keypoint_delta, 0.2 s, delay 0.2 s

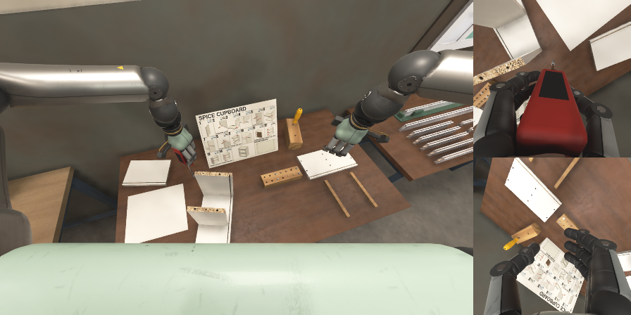R 352 492 377, 7 97 25, -44 25 -86, 40, tips 0 -30 145, 23 28 146, 0 28 146, -23 27 146. L -201 568 372, 1 100 -1, -88 2 47, 35, tips 0 26 144, 23 -26 146, 0 -27 146, -23 12 137. Base. Head 0 57. Camera 854, 0 84 54, 100 0 0

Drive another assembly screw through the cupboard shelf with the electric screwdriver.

R454506483496503500497502489t500500500i500501500m500500500r500500500 L444520481556502482535488510t500465484i500528489m500531487r500500500
